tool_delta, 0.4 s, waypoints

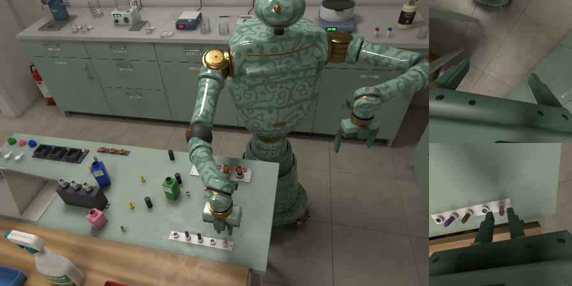R -50 868 500, 0 100 2, 97 0 -24, 25. L 428 819 785, 0 100 0, 99 0 12, 110. Base. Camera 952, -7 69 72, 100 9 0

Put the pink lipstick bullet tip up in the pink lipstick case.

R489500510501498500500 L500500500
